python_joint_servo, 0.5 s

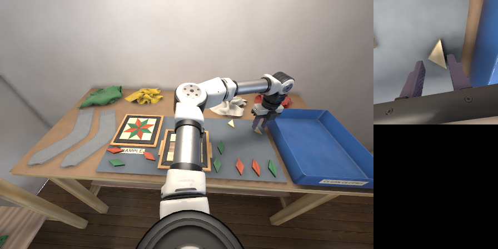R joints -8 100 96 79 79 87 97, 751 -315 55, 0 0 -100, 22 -98 0, 37. Torso joints 552. Base. Camera 251 4 546, 71 3 -71, 5 -100 0
arm.servo_j([-0.133, 1.748, 1.667, 1.375, 1.382, 1.512, 1.691])
arm.gripper.move(0.037)
torso.move(0.552)
base.move(0.000, 0.000, 0.000)

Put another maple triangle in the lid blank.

arm.servo_j([-0.132, 1.720, 1.690, 1.381, 1.406, 1.483, 1.686])
